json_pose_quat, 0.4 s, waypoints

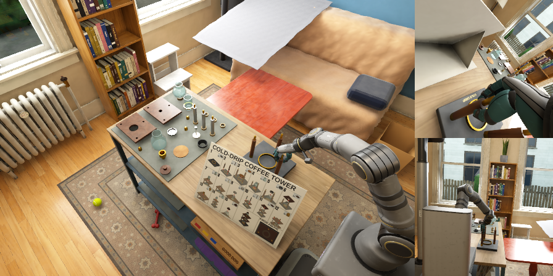R 509 -120 152, -1 0 -100, 93 37 -1, 12, tips 11 26 104, 18 52 105, 3 48 104. Base. Camera 284 579 1063, 46 -47 -75, -72 -70 -1
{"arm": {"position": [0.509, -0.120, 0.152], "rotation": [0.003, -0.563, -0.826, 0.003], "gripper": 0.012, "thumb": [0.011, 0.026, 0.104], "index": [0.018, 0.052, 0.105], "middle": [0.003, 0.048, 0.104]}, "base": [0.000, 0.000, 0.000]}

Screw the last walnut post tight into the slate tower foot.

{"arm": {"position": [0.508, -0.119, 0.152], "rotation": [0.004, -0.884, -0.468, 0.003], "gripper": 0.000, "thumb": [0.016, 0.039, 0.100], "index": [0.017, 0.047, 0.103]}}
